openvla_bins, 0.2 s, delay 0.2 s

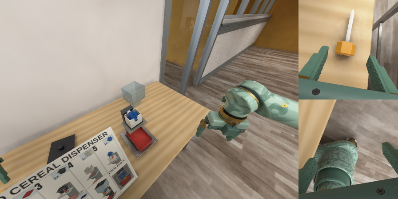R 267 150 414, 0 75 66, 99 10 -11, 110. L -638 355 404, 31 92 24, -80 39 -45, 66. Base. Camera 609, 0 -75 -66

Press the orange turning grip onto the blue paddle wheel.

128 128 128 128 128 128 255 132 142 134 127 126 129 152 128 128 128
